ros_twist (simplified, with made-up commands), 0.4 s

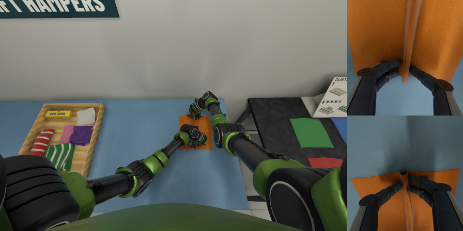R 617 -151 15, 0 -1 -100, 0 -100 1, 12, tips 0 -13 142, 12 15 144, -12 15 144. L 406 -150 15, 0 2 -100, 0 -100 -2, 20, tips 0 17 143, 12 -19 145, -12 -20 145. Base. Head 0 60. Camera 100 -1 950, 49 0 -87, 0 -100 0

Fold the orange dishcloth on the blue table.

right_twist: {linear: {x: -0.001, y: 0.000, z: 0.001}, angular: {x: 0.00, y: 0.00, z: 0.00}}
right_gripper: {position: 0.040}
right_thumb: {thumb_x: 0.000, thumb_y: -0.033, thumb_z: 0.006}
right_index: {index_x: 0.000, index_y: 0.024, index_z: 0.005}
right_middle: {middle_x: 0.000, middle_y: 0.025, middle_z: 0.005}
left_twist: {linear: {x: 0.000, y: 0.000, z: 0.000}, angular: {x: 0.00, y: 0.00, z: 0.00}}
left_gripper: {position: 0.039}
left_thumb: {thumb_x: 0.000, thumb_y: 0.022, thumb_z: 0.004}
left_index: {index_x: 0.000, index_y: -0.016, index_z: 0.002}
left_middle: {middle_x: 0.000, middle_y: -0.015, middle_z: 0.004}
cmd_vel: {linear: {x: 0.000, y: 0.000}, angular: {z: 0.000}}
head: {pan: 0.00, tilt: 0.00}
